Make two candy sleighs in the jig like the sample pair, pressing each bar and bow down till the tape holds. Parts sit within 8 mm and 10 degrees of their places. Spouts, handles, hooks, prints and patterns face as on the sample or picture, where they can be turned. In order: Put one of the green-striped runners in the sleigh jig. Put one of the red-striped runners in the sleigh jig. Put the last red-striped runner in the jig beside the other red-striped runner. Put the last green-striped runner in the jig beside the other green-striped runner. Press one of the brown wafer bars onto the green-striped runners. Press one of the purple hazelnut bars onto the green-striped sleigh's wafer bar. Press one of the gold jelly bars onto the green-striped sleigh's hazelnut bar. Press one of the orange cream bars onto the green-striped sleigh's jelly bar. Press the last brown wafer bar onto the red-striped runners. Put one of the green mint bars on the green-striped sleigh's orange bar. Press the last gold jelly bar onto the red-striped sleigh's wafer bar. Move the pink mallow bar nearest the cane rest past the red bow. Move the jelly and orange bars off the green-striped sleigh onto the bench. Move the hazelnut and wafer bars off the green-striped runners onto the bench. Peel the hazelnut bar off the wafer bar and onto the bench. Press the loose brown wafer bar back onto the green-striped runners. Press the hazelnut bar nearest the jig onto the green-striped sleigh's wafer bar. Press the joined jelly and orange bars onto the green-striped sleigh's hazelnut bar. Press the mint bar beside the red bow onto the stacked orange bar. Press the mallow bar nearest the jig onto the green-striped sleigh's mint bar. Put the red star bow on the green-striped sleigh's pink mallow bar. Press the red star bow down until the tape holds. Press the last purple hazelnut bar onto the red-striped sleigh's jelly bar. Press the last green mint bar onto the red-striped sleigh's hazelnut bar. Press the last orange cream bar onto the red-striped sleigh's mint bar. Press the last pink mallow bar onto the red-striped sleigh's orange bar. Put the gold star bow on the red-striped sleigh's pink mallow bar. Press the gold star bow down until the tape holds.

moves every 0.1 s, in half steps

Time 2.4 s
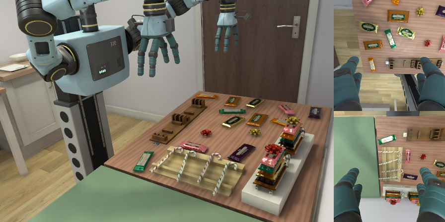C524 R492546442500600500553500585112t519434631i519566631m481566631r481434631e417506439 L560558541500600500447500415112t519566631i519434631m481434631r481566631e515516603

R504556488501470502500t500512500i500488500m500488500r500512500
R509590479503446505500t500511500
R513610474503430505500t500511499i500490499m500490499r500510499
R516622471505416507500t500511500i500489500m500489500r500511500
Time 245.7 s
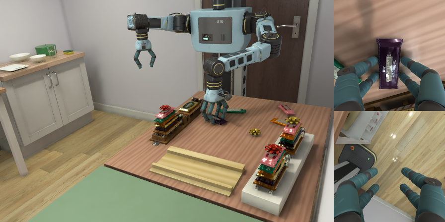C524 R466590616500600500401500489044t519470631i519531632m481529631r481471631e451543690 L542629520500600499419500442042t518529632i519470631m481470631r481528631e609565557

Lt500494500i500505500m500505500r500495500
Li500501500m500501500r500499500
Lt500496499i500506499m500506499r500495499
Lt500493498i500511498m500511498r500490498
L503508500t500491497i500516496m500516496r500486496
L503504500
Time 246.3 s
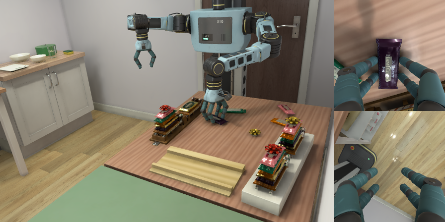C524 R466590615500600500401500489044t519470631i519531632m481529631r481471631e451543690 L542629520500600499418500442039t518526631i519471631m481471631r481526631e609565557

L503496500500498500500
L503470500500492500500m500514497
L500440503500480500500
L491418509500450500500
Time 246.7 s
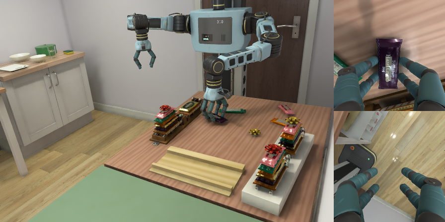C524 R466590615500600500401501489044t519470631i519531632m481529631r481471631e451543690 L542626520500600500421500439038t518526631i519472631m481471631r481525631e610563556

L482412516500418500500
L469426522500394500500
L458440527500384500500
L452458532500380500500
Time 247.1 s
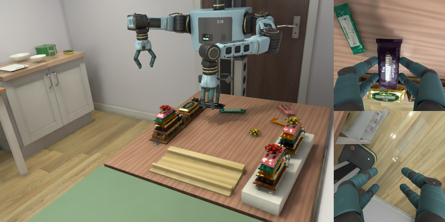C524 R466590615500600500401500489044t519470631i519531632m481529631r481471631e451543690 L539614523500600500455500411038t518526631i519472631m481471631r481525631e607559556

L447470535500380500500
L443482538501380502500
L440490540500382503500
L436496541500382503500
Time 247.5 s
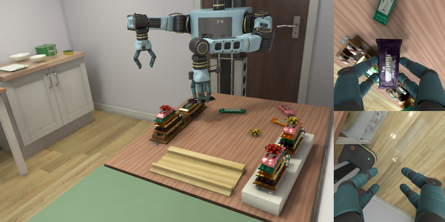C524 R466590615500600500401500489044t519470631i519531632m481529631r481471631e451543690 L528609529500600500530500405038t518526631i519472631m481471631r481525631e599558558

L434500542500384500500
L442508539500400500500
L454512532500422500500
L473512521498452501500
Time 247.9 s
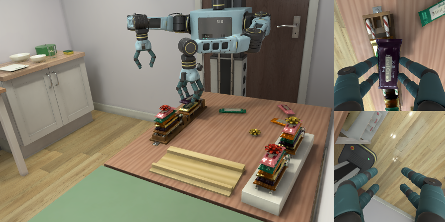C524 R466590615500600500401500489044t519470631i519531632m481529631r481471631e451543690 L518610536501600500579499438038t518526631i519472631m481471631r481525631e590558562

L490506510500476503500
hold
hold
L503500500500500500500
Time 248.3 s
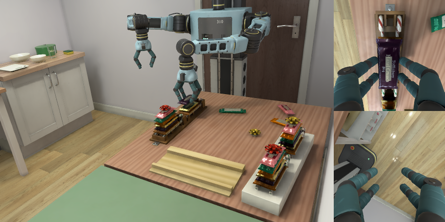C524 R466590615500600500401500489044t519470631i519531632m481529631r481471631e451543690 L516611537500600500585500447038t518526631i519472631m481471631r481525631e589559562

hold
hold
hold
L504510499500498500500
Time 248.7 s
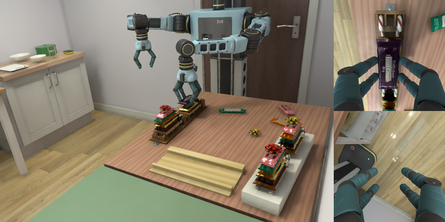C524 R466590615501600500401500489044t519470631i519531632m481529631r481471631e451543690 L516611537500600500585500447038t518526631i519472631m481471631r481525631e588559563

L506522498
L506528498
L506524501
L504516502
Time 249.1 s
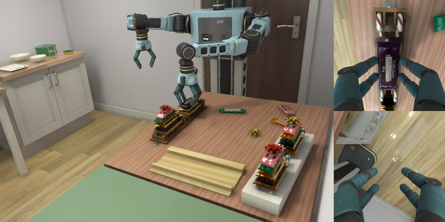C524 R466590615500600500401500489044t519470631i519531632m481529631r481471631e451543690 L516615536500600500585500448038t518526631i519472631m481471631r481525631e589561563

L504512502
L503508500
L503504500
hold
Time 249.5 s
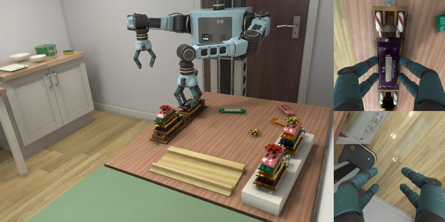C524 R466590615500600500401500489044t519470631i519531632m481529631r481471631e451543690 L516616537500600500585500448038t518526631i519472631m481471631r481525631e589561563

hold
L503502500t500494499i500511498m500511498r500490498
Lt500498499i500504499m500504499r500497499
L503500500t500501500i500499500m500499500r500501500
L503498500t500503500i500497500m500497500r500503500
L503494500t500505500i500495500m500495500r500505500
L506486501t500507500i500495500m500494500r500507500
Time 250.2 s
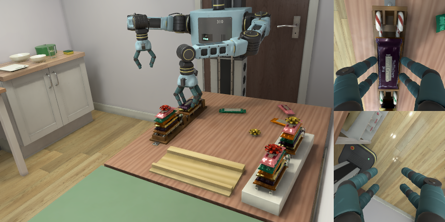C524 R466590615501600500401501489044t519470631i519531632m481529631r481471631e451543690 L516616536500600500585500448045t518530631i519468631m481468631r481529631e589561563

L518472502500504500500t500505500i500497500m500497500
L538460502500514500500i500499500m500500501r500503500
L574464504500536500500m500501500
L610476503500560500500
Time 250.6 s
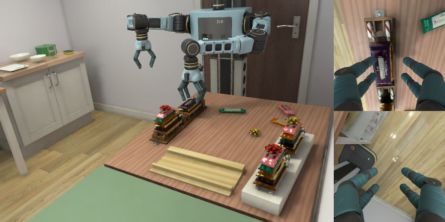C524 R466590615501600500401501489044t519470631i519531632m481529631r481471631e451543690 L523611537500600499579499438051t518533631i519466631m481466631r481533631e595560560

L631488505502580499500m500501500
L639496506502592499500
L638506507502596499500
L635516507502598499500
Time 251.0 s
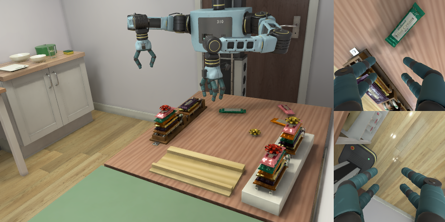C524 R466590615501600500401501489044t519470631i519531632m481529631r481471631e451543690 L546610537499600499538499408051t518534631i519466631m481467631r481533631e618561555

L627538506500596497500
L614560505500592497500
L587572505502576496500
L557570504503556498500
